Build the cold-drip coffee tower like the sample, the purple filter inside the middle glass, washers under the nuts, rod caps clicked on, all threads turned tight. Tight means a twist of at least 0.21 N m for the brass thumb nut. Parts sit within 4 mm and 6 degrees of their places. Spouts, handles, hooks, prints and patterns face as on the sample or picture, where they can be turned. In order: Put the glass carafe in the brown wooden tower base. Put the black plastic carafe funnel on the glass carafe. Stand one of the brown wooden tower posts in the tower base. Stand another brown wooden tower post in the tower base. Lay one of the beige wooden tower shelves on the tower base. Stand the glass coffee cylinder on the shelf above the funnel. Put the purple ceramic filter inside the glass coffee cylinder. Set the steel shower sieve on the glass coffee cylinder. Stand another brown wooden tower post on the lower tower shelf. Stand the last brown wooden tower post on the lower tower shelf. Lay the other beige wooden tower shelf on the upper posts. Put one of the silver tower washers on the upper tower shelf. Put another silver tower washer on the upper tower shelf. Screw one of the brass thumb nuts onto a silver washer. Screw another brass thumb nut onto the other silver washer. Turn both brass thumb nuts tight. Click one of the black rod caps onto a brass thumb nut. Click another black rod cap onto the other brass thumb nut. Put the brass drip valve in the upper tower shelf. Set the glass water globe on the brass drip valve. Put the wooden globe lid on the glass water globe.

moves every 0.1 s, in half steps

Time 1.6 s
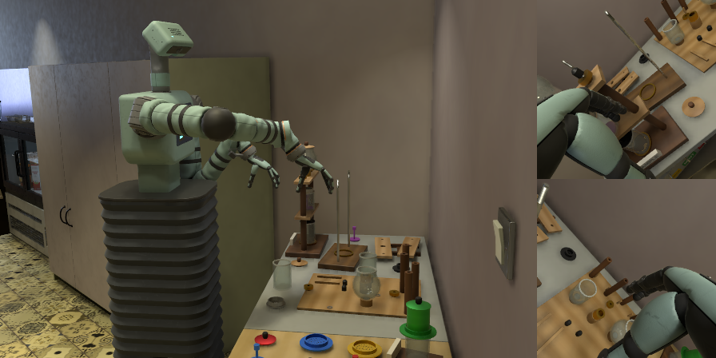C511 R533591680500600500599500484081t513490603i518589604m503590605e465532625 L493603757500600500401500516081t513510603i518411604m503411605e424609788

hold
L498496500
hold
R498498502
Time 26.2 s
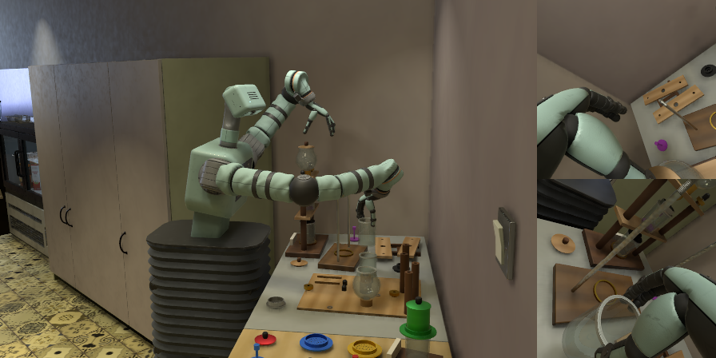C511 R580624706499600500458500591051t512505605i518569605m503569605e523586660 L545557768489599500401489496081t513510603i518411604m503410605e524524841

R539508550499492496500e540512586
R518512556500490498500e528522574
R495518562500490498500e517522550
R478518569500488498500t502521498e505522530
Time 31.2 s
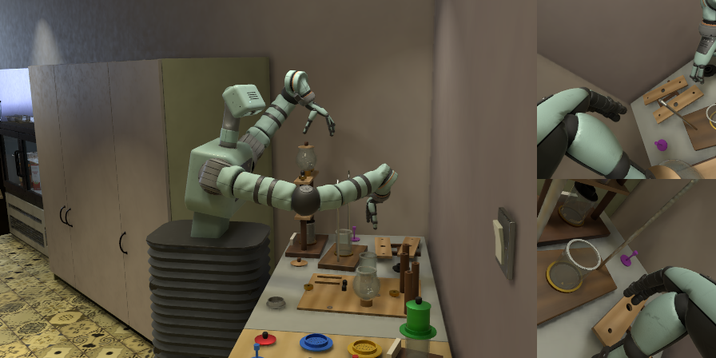C511 R587630719500600500500500600072t513497605i518582605m503582605e524595666 L545557768489599500401489496081t513510603i518411604m503410605e524524841

R544510472500538498500
R540512476500538498500
R539518479500538500500
R537522481500538500500
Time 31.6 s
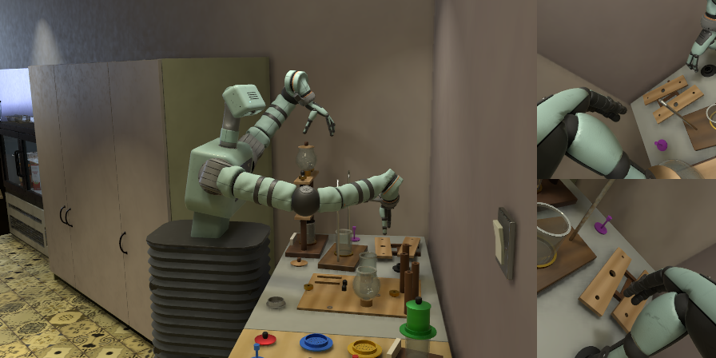C511 R597634713499600500529500596072t513497605i518582605m503582605e524596667 L545557768489599500401489496081t513510603i518411604m503410605e524524841

R534526484500536498500
R530530486500536498500
R527534491500538498500
R523536494500538498500
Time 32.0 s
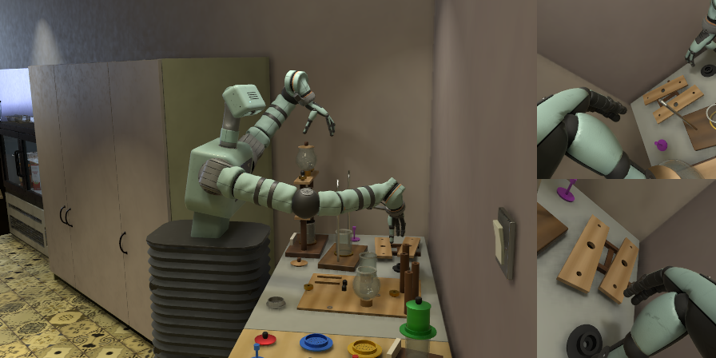C511 R605641710500600500555500584072t513497605i518582605m503582605e524598668 L545557768489599500401489496081t513510603i518411604m503410605e524524841

R515538495500538498500
R510540498500538498500e498510498
R506538499500536500500
R504536499500534500500
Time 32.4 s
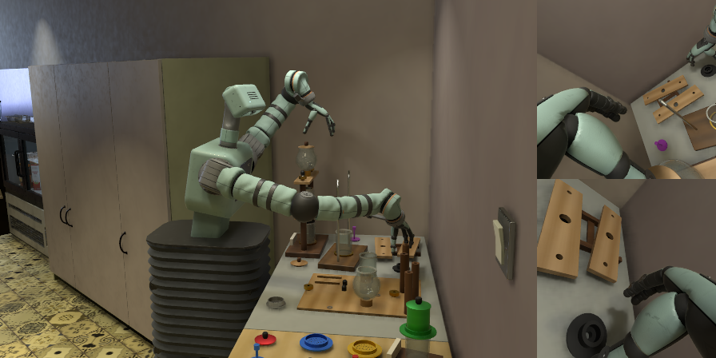C511 R608649709500600500574500567072t513497605i518582605m503582605e523601667 L545557768489599500401489496081t513510603i518411604m503410605e524524841

R500534500500524498500
R498526500500512498500
R496512501
R496502501500502500500
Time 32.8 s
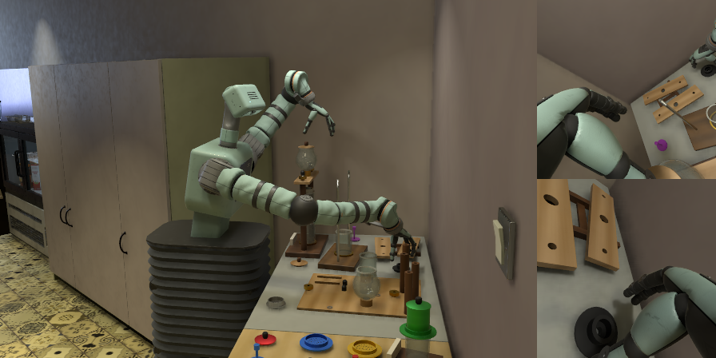C511 R608657709500600500583500555072t513497605i518582605m503582605e522603667 L545557768489599500401489496081t513510603i518411604m503410605e524524841

hold
hold
hold
hold
R498506500t500504500i500495500m500495500
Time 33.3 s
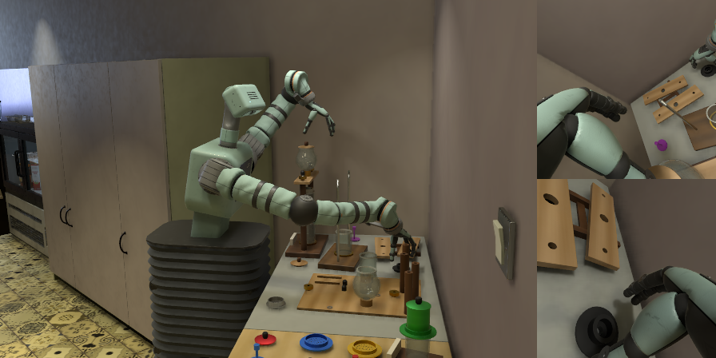C511 R608657709500600500584500555072t513497605i518581605m503582605e522603667 L545557768489599500401489496081t513510603i518411604m503410605e524524841

R500518500498500500500t500510500i500489500m500489500
R500524500t500510500i500489500m500488500
R498524500t500508500i500496500m500495500
R498518498t500502500i500496500m500496500
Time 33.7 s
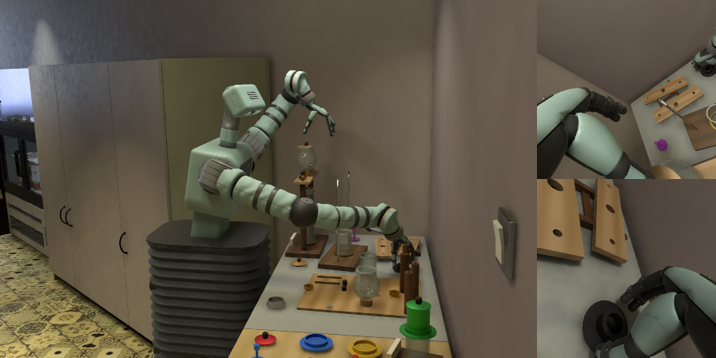C511 R609663709500600499584500555051t513508605i518571606m503571606e523606670 L545557768489599500401489496081t513510603i518411604m503410605e524524841

R496512501t500502500
Ri500498500
Rt500502500
Rt500502500i500497500m500498500
Rt500500499i500500499m500500499
Rt500503499i500498499m500499499
Rt500500499i500501500m500501500
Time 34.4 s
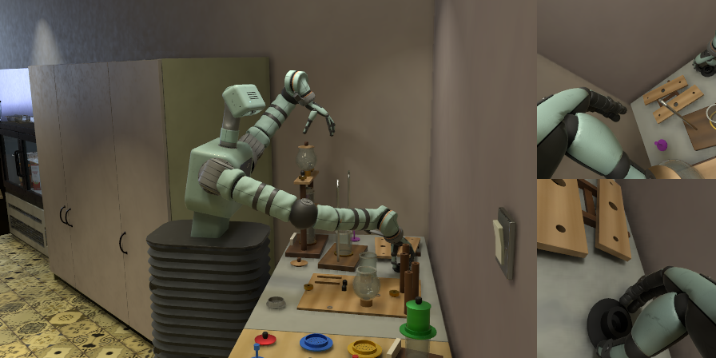C511 R609664709500600499584500555044t513511604i518568605m503568605e522607670 L545557768489599500401489496081t513510603i518411604m503410605e524524841

hold
R496496501t500499500
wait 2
Rt500504500i500497500m500497500
Rt500506500i500495500m500495500
Ri500495500m500495500
Rt500504500i500495500m500495500
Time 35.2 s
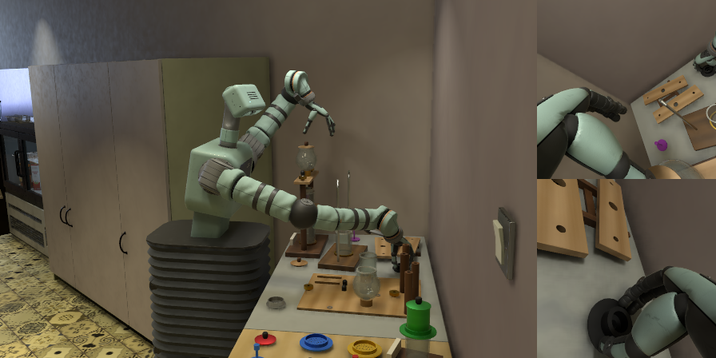C511 R609664709500600499584500555037t513515604i518564605m503564605e522607670 L545557768489599500401489496081t513510603i518411604m503410605e524524841

Rt500503500i500495500m500495500
Rt500503500i500495500m500495500
Rt500503500i500495500m500495500
Rt500503500i500495500m500495500
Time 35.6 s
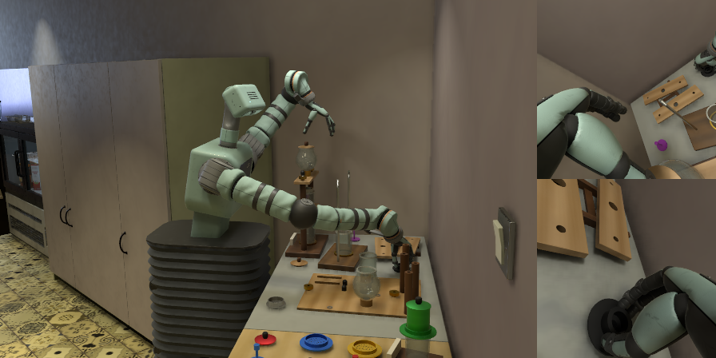C511 R609664709500600499584500555028t513517604i518558605m503558605e522607670 L545557768489599500401489496081t513510603i518411604m503410605e524524841

Rt500499500i500499500m500495500
Rt500503500i500498500m500500499
Rt500508499i500496499m500499499
Rt500510498i500495498
hold
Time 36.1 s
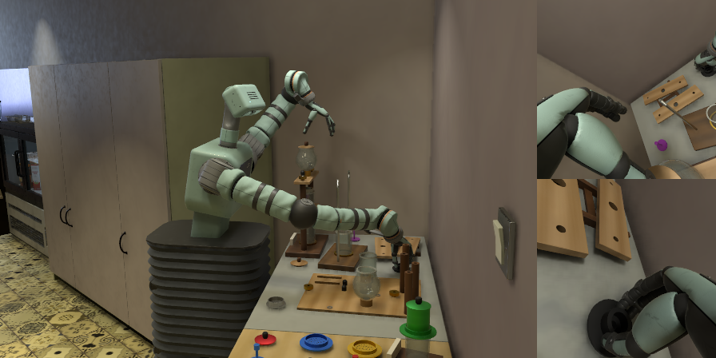C511 R609664709500600499584500555026t513518604i518557605m503557605e522607670 L545557768489599500401489496081t513510603i518411604m503410605e524524841

Rt501509498i499494498m500496499
hold
hold
R496482501i500493499
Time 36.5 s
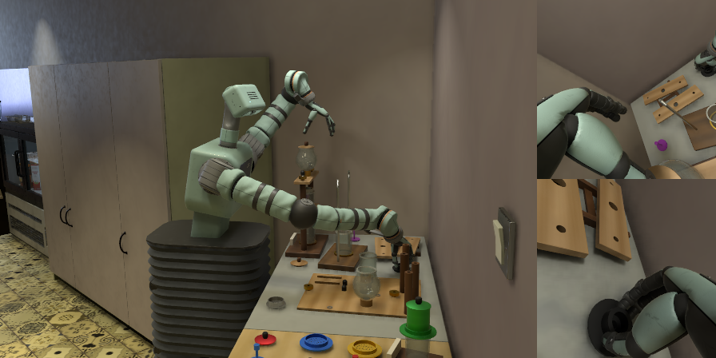C511 R609664709500600499584500555026t513519604i517557605m503557605e522607670 L545557768489599500401489496081t513510603i518411604m503410605e524524841

R496468501500496500500
R494454501500486500500t500510498
R490442502500476500500
R484436501500468500500
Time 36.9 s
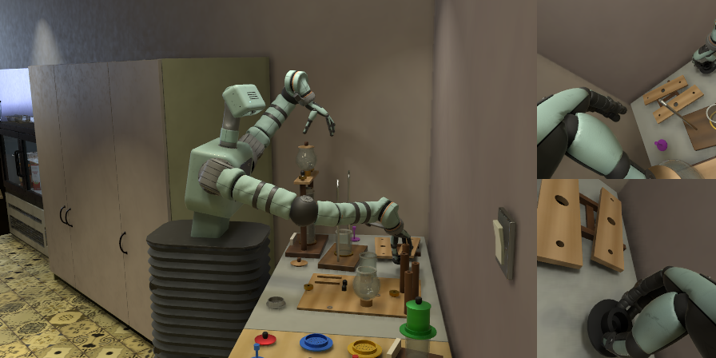C511 R608655709500600499578500563026t513519604i518557605m503557605e523603668 L545557768489599500401489496081t513510603i518411604m503410605e524524841

R476434500500462500500
R468436502500462500500
R461440507500462502500
R455446510500462502500
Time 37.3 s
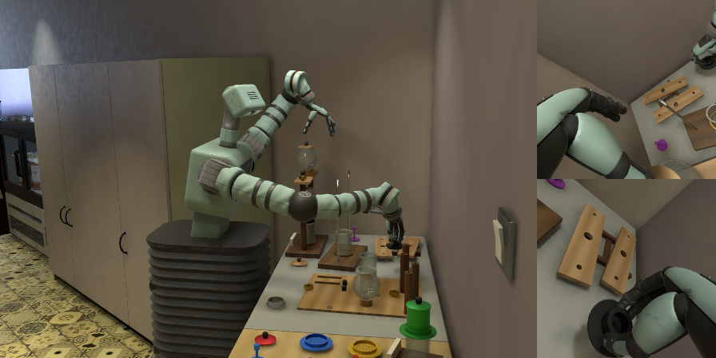C511 R602642709500600499557501582026t513519604i518557605m503557605e522599664 L545557768489599500401489496081t513510603i518411604m503410605e524524841

R454454514500462500500
R452460517500462500500
R449464519500462502500
R449468523500462502500e501486496
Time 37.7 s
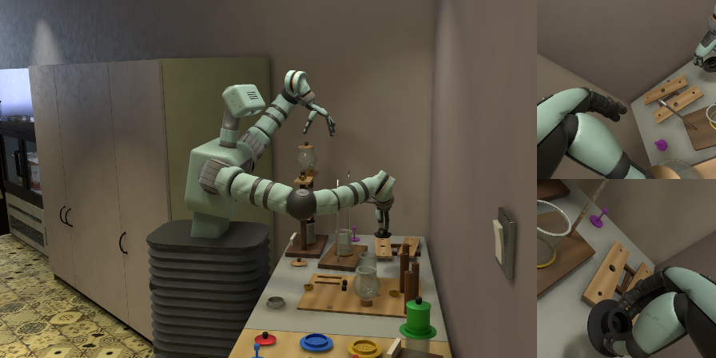C511 R592634713501600499531501595026t512519604i518557605m503557605e521597660 L545557768489599500401489496081t513510603i518411604m503410605e524524841

R450472527500462502500
R453474531500462502500
R453478533500462502500
R453482535500462502500
